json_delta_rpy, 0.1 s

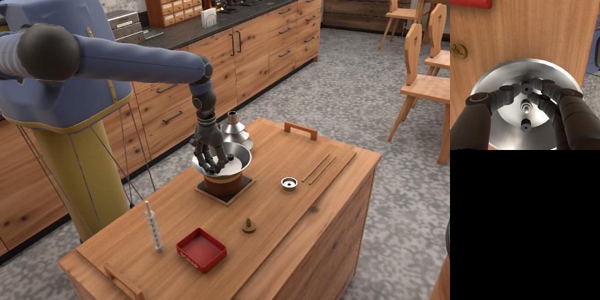R 696 -20 136, 0 1 -100, -98 20 0, 13, tips 0 -19 176, 15 18 178, -15 16 178. Base. Camera 1296 -820 863, -47 69 -55, 85 51 -8

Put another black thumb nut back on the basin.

{"arm": {"position": {"x": -1.0, "y": -0.1, "z": 0.2}, "rotation": {"roll": 0.2, "pitch": -0.4, "yaw": -10.0}, "grip": 0.00}}
